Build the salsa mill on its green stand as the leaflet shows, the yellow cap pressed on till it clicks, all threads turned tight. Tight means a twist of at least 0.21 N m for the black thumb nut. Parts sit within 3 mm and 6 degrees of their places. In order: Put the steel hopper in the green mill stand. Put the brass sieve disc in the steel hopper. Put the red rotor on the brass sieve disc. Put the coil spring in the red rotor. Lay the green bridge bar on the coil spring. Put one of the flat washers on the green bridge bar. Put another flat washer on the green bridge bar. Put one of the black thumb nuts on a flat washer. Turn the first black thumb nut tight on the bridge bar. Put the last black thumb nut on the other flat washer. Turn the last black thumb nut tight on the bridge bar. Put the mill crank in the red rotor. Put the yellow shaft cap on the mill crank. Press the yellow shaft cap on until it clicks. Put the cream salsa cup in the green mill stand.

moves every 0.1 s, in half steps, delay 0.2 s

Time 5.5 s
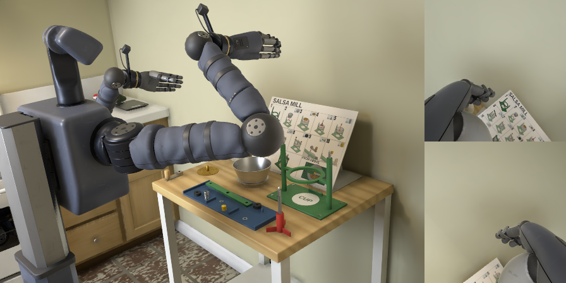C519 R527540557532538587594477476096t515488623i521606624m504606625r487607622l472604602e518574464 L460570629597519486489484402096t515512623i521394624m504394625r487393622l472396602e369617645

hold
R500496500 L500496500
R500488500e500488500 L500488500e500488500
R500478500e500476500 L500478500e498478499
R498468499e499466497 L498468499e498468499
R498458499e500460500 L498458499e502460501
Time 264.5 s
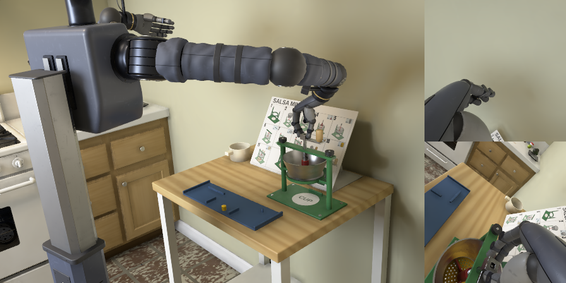C519 R564613573500600496441503580016t515531624i524562625m506562625r490543556l478541551e538545496 L457522653598519499502484401096t515512623i521394624m504394625r487393622l472396602e364568656

R500516500
R500514500
R500508500
hold
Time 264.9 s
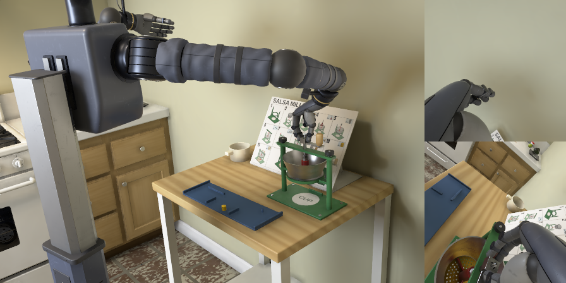C519 R564617573500600496441503580016t515531624i524562625m506562625r490543556l478541551e538546496 L457522653598519499502484401096t515512623i521394624m504394625r487393622l472396602e364568656

hold
hold
Rt501521493i499490497m500491496
Rt500507498i500497499m500497499
Rt500499500i500501500m500501500
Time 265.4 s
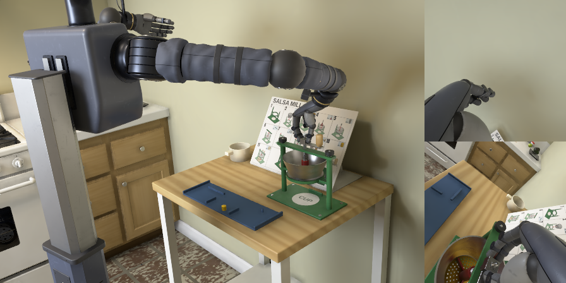C519 R564617573500600496441503580017t515531624i524562625m506562625r490543556l478541551e538546496 L457522653598519499502484401096t515512623i521394624m504394625r487393622l472396602e364568656

Rt500498500i500502500m500502500
Rt500497500i500503500m500503500
Rt500497500i500504500m500504500
Rt500495500i500506500m500506500r500498504l500500503
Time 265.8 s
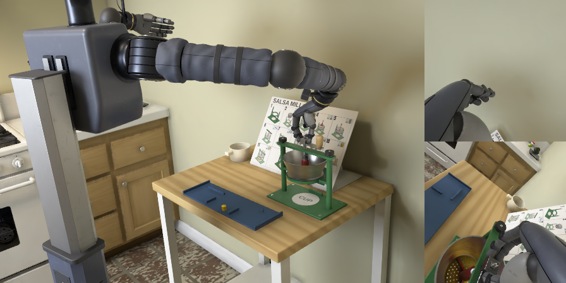C519 R564617573500600496441503580022t515528624i524564625m506564625r490543556l478541551e538546496 L457522653598519499502484401096t515512623i521394624m504394625r487393622l472396602e364568656

Ri500504500m500504500l500499503
Rt500498500r500498507l501498506
Rr500500504l500499504
Rr500500503l500500503
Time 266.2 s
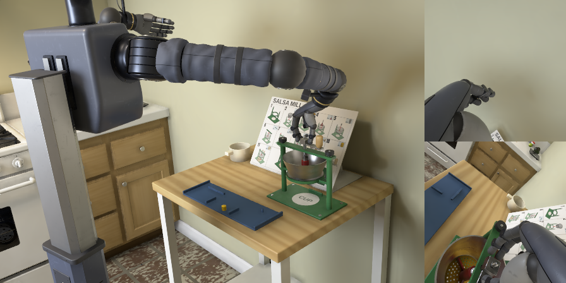C519 R564617573500600496441503580031t515524624i524569625m506570625r490541560l478540554e538546496 L457522653598519499502484401096t515512623i521394624m504394625r487393622l472396602e364568656

Rr500500502l500500502
Rr500500502
Rr500500502
Rr500500502l501500501
R498496499t500496500i500504500m500504500
R498478499i500505500m500505500r500499501
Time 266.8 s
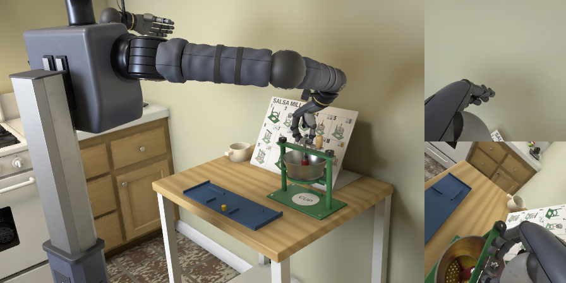C519 R564617573500600496441503580031t515524624i524569625m506570625r490541565l478540558e538546496 L457522653598519499502484401096t515512623i521394624m504394625r487393622l472396602e364568656

R500458500l500499501
R500448500500502500500e498478487
R494452499e498476485
R482468498500502500500
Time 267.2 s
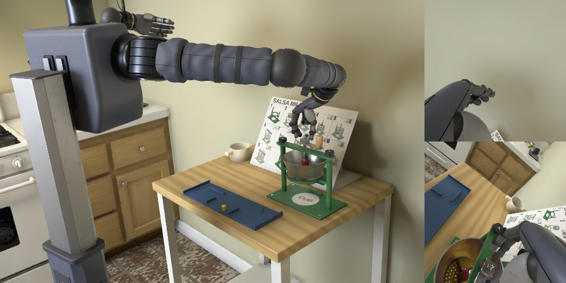C519 R564611573500600496441503580039t514520624i524574625m506574625r490540566l479539559e538543494 L457522653598519499502484401096t515512623i521394624m504394625r487393622l472396602e364568656

R469486497500504500500
R448508494502510501500
R427528493502512501500
R412542490502514501500
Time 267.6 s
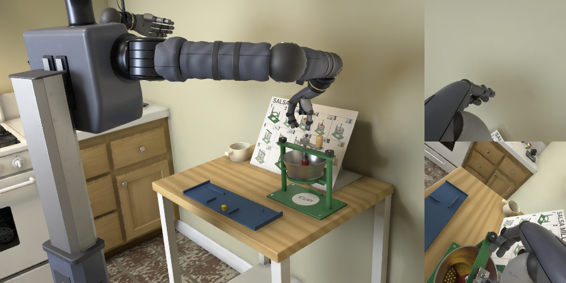C519 R559605573500600496443503582040t514520624i524574625m506574625r490540566l479539560e536541488 L457522653598519499502484401096t515512623i521394624m504394625r487393622l472396602e364568656

R408548490502514501500
R409554491503514499500
R412558490501516498500
R412560490500516500500
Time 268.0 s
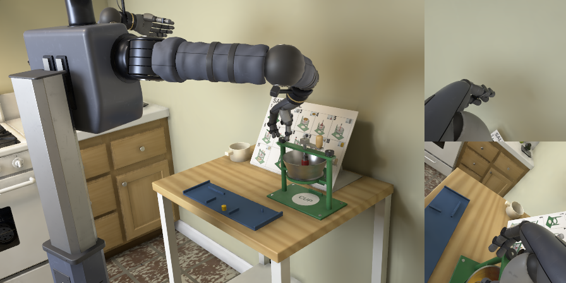C519 R537617570500600498453502588040t514520624i524574625m506574625r490540566l479539560e533541480 L457522653598519499502484401096t515512623i521394624m504394625r487393622l472396602e364568656

R414560491502514501500
R415562490502514501500
R416564491502516501500
R421564491502516501500
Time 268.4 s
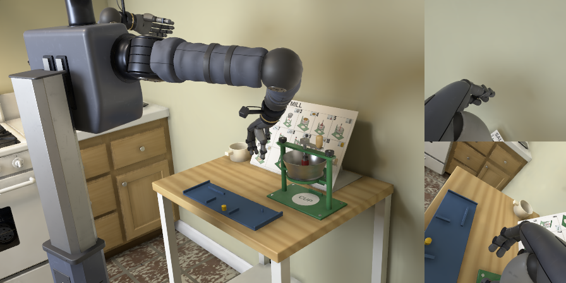C519 R518630568500600498464502593040t514520624i524574625m506574625r490540566l479539560e532544478 L457522653598519499502484401096t515512623i521394624m504394625r487393622l472396602e364568656

R425562492501514498500
R431562493501514498500e493554507
R438562494503514499500e485566505
R452560494503512499500e483562504
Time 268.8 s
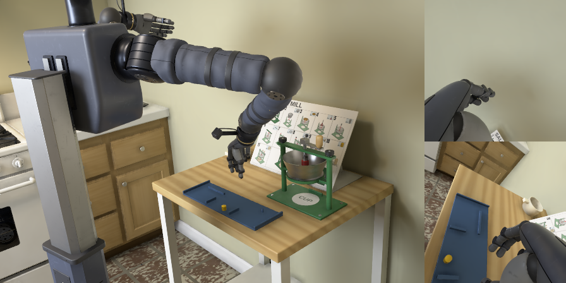C519 R503642567500600499473501596040t514520624i524574625m506574625r490540566l479539560e532552481 L457522653598519499502484401096t515512623i521394624m504394625r487393622l472396602e364568656

R467554496501508498500
R482542498500506500500
R493530500
R500516500
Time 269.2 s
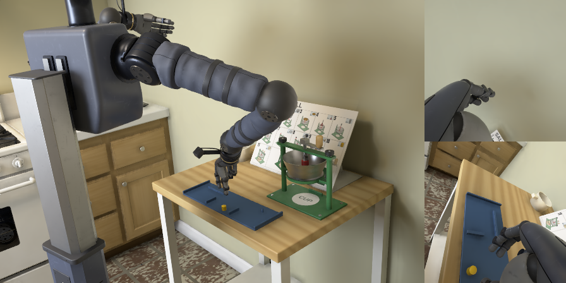C519 R493656566500600500481500598040t514520624i524574625m506574625r490540566l479539560e529564482 L457522653598519499502484401096t515512623i521394624m504394625r487393622l472396602e364568656

hold
hold
R500518500t501503500i500497500m500497500
R502538501t501506500i500495500m500495500
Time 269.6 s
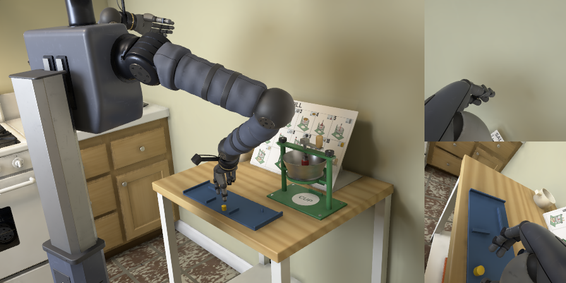C519 R493658566499600500481500598040t514520624i524574625m506574625r490540566l479539560e528565482 L457522653598519499502484401096t515512623i521394624m504394625r487393622l472396602e364568656

R502544501i500495500m500495500
R501540498501500498500t500504500i500495500m500495500
R501530498t500504500i500495500m500495500
R500518500i500495500m500495500
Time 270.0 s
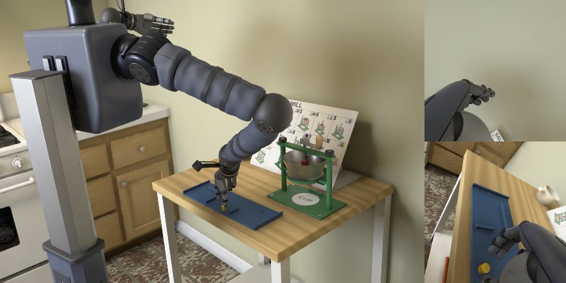C519 R494665566500600500481500598030t515525624i524570625m506570625r490540566l479539560e526570484 L457522653598519499502484401096t515512623i521394624m504394625r487393622l472396602e364568656

R500508500t500504500i500495500m500495500
Rt500504500i500495500m500495500
Rt500504500i500495500m500495500
Rt500504500i500495500m500495500
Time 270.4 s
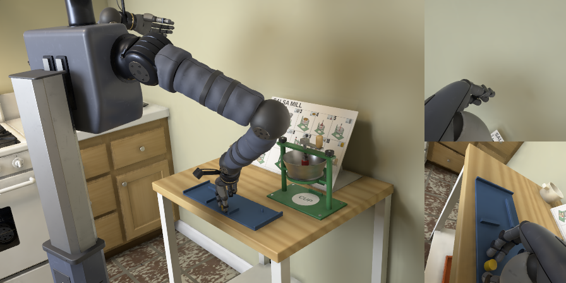C519 R494669566500600500481500598020t515529624i524564625m506564625r490540566l479539560e526572484 L457522653598519499502484401096t515512623i521394624m504394625r487393622l472396602e364568656

Rt500504500i500495500m500495500
Rt500504500i500494500m500495500
Rt499500500i500496500m500494500
Rt500504499i499498499m500498499
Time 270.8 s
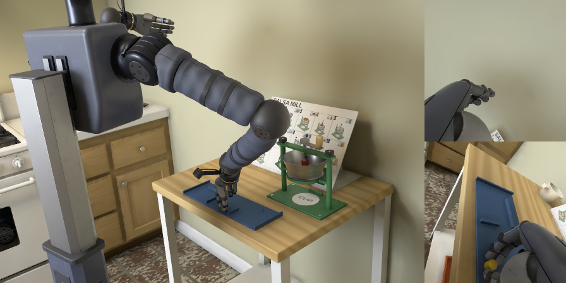C519 R494669566500600500481500598010t515532625i524558626m506558626r490540566l479539560e526572484 L457522653598519499502484401096t515512623i521394624m504394625r487393622l472396602e364568656

Rt501510497i499497498m500498498r500500498l500501498
Rt501513496i499497498m500498497r500500497l501500497
Rl501501497
Ri499494498m500494498r500500497l501501497
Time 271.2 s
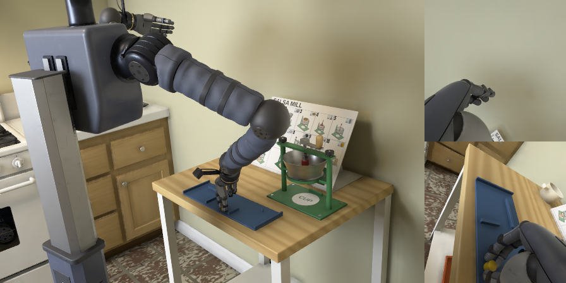C519 R494669566500600500481500598009t516533624i524557625m506557626r490540565l478539559e526572484 L457522653598519499502484401096t515512623i521394624m504394625r487393622l472396602e364568656

Rr500500497
Ri498493498l500500498
Ri498494498r500500497l500500498
R500496500
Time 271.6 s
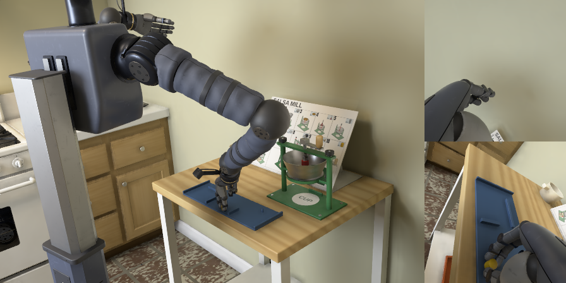C519 R494669566500600500481500598007t516535624i525557625m506557626r490540561l479540555e526572484 L457522653598519499502484401096t515512623i521394624m504394625r487393622l472396602e364568656

R502476501500502500500r500501497l500501498
R504456500500508500500
R518444502500520500500
R531442503500530500500r499501498l500501498
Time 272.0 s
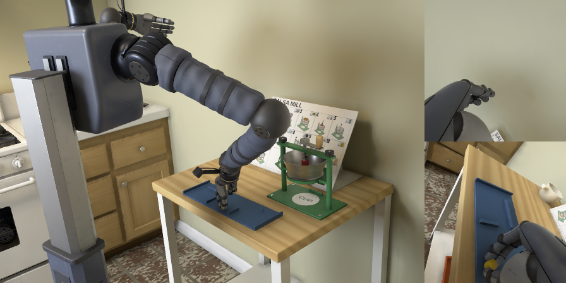C519 R494665566500600500483500598007t516534624i524557625m506556626r490540558l479541553e526569483 L457522653598519499502484401096t515512623i521394624m504394625r487393622l472396602e364568656

R540442504500536500500
R545446504500538500500
R546448505500538500500t499510497r500502499
R548450506500538500500
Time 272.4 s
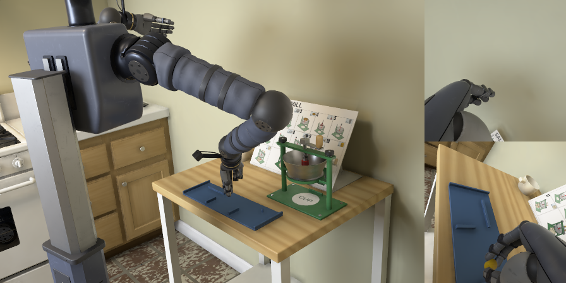C519 R502651567500600500509500600007t516534624i524557625m506556626r490541556l478542551e526563477 L457522653598519499502484401096t515512623i521394624m504394625r487393622l472396602e364568656

R548450506500538500500
R549450504500536500500
R551452505500536500500
R551452505498538499500
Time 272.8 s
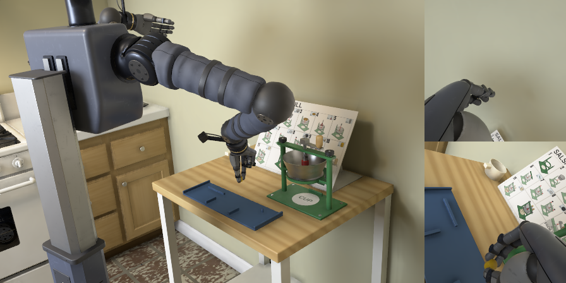C519 R513640568500600500537500593007t516534624i524557625m506556626r490543556l478542551e527558475 L457522653598519499502484401096t515512623i521394624m504394625r487393622l472396602e364568656

R551452505498538499500
R552454506500536500500
R552454506500536500500
R553454505500538500500e508488510
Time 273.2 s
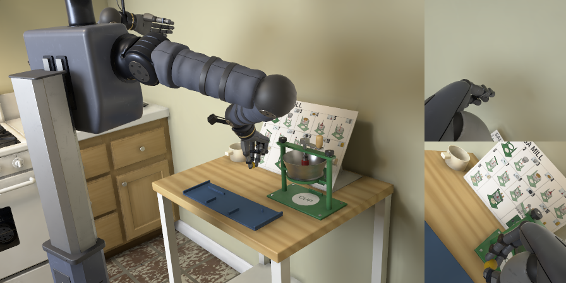C519 R524630569500600500562500579007t516534624i524557625m506556626r490543556l478542551e528555475 L457522653598519499502484401096t515512623i521394624m504394625r487393622l472396602e364568656

R553454505500538500500
R555456506498538499500
R552456506498536499500
R554456508500536500500
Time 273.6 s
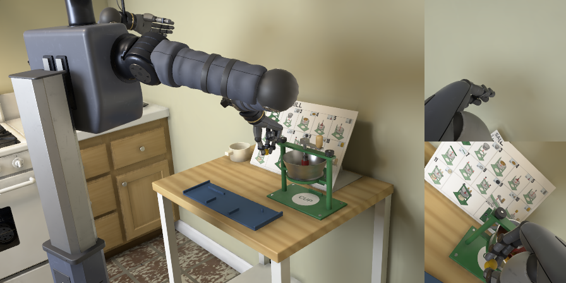C519 R535621570500600500580500561007t516534624i524557625m506556626r490543556l478542551e530553477 L457522653598519499502484401096t515512623i521394624m504394625r487393622l472396602e364568656

R555458506500538500500
R558460505500538500500
R557460507500536500500
R557462507498536499500
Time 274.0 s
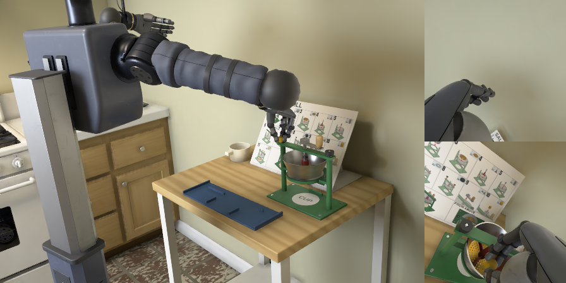C519 R547611571499600500593501536007t516534624i524557625m506556626r490543556l478542551e532555482 L457522653598519499502484401096t515512623i521394624m504394625r487393622l472396602e364568656

R555470506498534499500
R552480506499530497500
R539498505501524498500
R524516503500518500500
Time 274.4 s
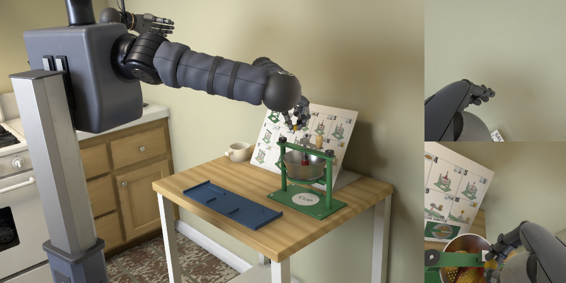C519 R561604573500600500600500507007t516534624i524557625m506556626r490543556l478542551e533558490 L457522653598519499502484401096t515512623i521394624m504394625r487393622l472396602e364568656

R512522500
R503522499
R498514499
hold
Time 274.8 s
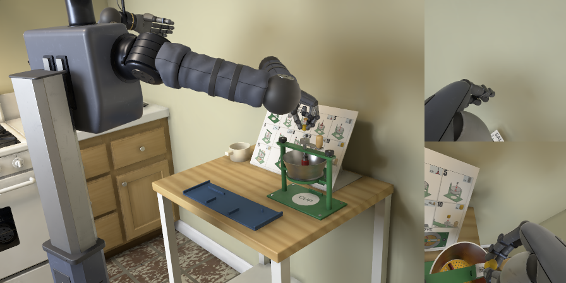C519 R564607573499600500600501499007t516534624i524557625m506556626r490543556l478542551e533560492 L457522653598519499502484401096t515512623i521394624m504394625r487393622l472396602e364568656

hold
hold
R500506500499500494500
R497512501497500489500
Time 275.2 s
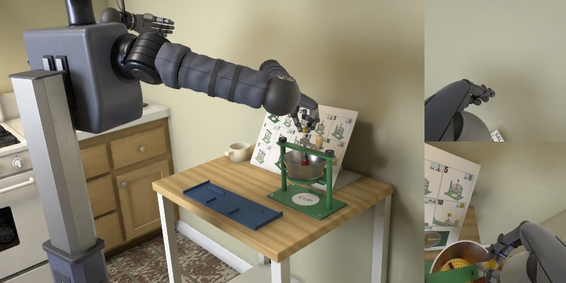C519 R564608573500600500600500499007t516534624i524557625m506556626r490543556l478542551e533560492 L457522653598519499502484401096t515512623i521394624m504394625r487393622l472396602e364568656

R497514501e501500503
R500512500
R501512498
R498516499
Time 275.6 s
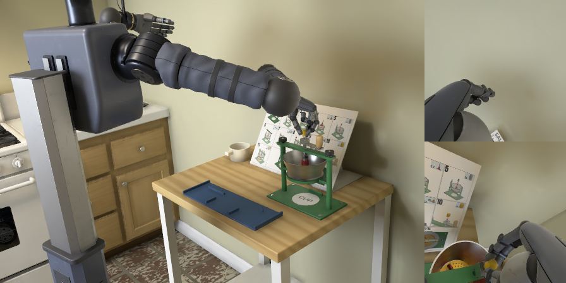C519 R564611573505600499600495499007t516534624i524557625m506556626r490543556l478542551e533561493 L457522653598519499502484401096t515512623i521394624m504394625r487393622l472396602e364568656

hold
hold
hold
Rt499505499i500498500m500497499
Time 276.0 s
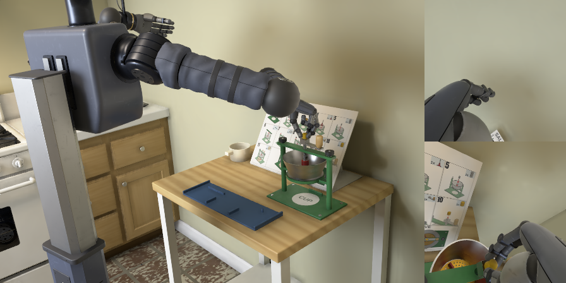C519 R564613573504600499600496499007t516534624i524557625m506556626r490543556l478542551e533561492 L457522653598519499502484401096t515512623i521394624m504394625r487393622l472396602e364568656

Rt499500500i500499500m500499500
Rt500499500i500501500m500502500
Rt500498500i500503500m500503500
Rt500497500i500504500m500504500
Rt500492500i500510500m500510500r500499502l500499501
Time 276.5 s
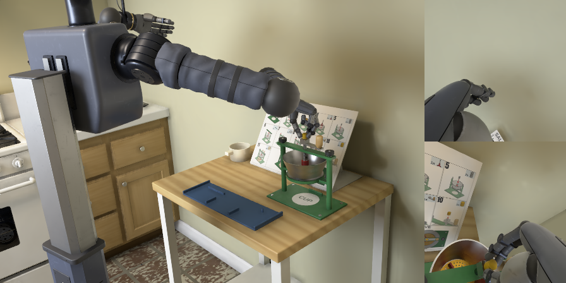C519 R564613573504600499600496499012t515532624i524559626m506559626r490543556l478542551e533561492 L457522653598519499502484401096t515512623i521394624m504394625r487393622l472396602e364568656

Rt500494500i500508500r500497503l501497503
Rt500497500r500499505l500499504
R500500500m500502500r500499504l500499503
Rr500501505l500501504
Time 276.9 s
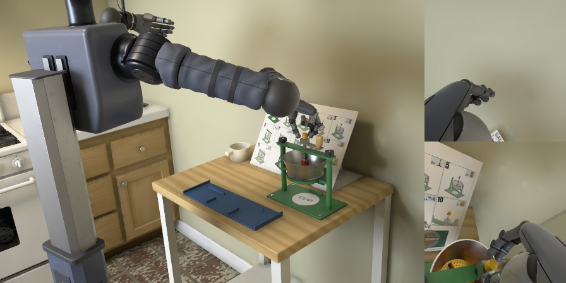C519 R564613573504600499600496499027t515526624i524567626m506568626r490541559l478540553e533561492 L457522653598519499502484401096t515512623i521394624m504394625r487393622l472396602e364568656

R500490500502500497500r500499505l501499505
R498474499504500490500r500499505
R497468498506500483500
R495472497510500473500
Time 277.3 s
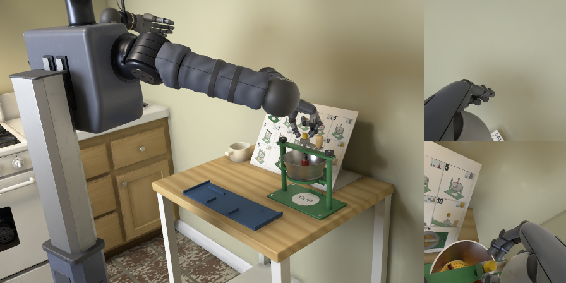C519 R564609573510600501600490499026t515527624i524568626m506568626r490540566l479539559e533561492 L457522653598519499502484401096t515512623i521394624m504394625r487393622l472396602e364568656

R493480496510500469500
R493484496510500469500
R495488497507500476500
hold
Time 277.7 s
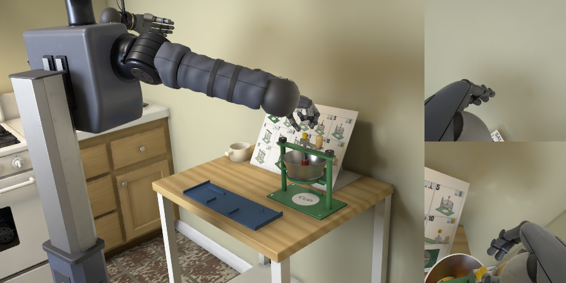C519 R564605572531595508595469498026t515527624i524568626m506568626r490540566l479539559e532561489 L457522653598519499502484401096t515512623i521394624m504394625r487393622l472396602e364568656

hold
hold
Rt504501500i500504500
Rt528514497i501519501m500512503r500499505l500500501
Rt547533485i502549492m500544502r498507532l500500514
